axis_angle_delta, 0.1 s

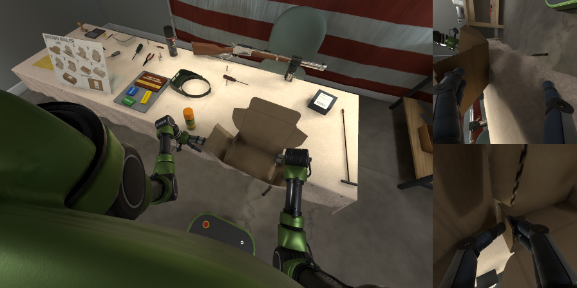R 539 -120 792, 40 35 -85, -2 93 37, 0, tips 0 -6 143, 12 6 147, -12 9 146. L 475 284 742, 14 -92 -37, 0 38 -93, 126, tips 0 75 146, 12 -74 146, -12 -74 147. Base. Head 24 60. Camera 92 29 1563, 46 20 -87, 41 -91 0

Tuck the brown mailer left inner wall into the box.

right position: 0.0 0.1 -0.5; rotation: -0.42 0.91 -0.03 0.9; gripper: 0.0; thumb: 0.0 2.0 -1.1; index: 0.0 -2.3 -1.3; middle: 0.0 -2.2 -1.2
left position: -0.4 -0.5 0.6; rotation: -0.27 0.50 0.82 5.8; thumb: 0.0 -0.4 0.0; index: 0.0 0.4 0.0; middle: 0.0 0.5 0.0
base: 0.0 0.0 0.0
head: -0.1 0.0
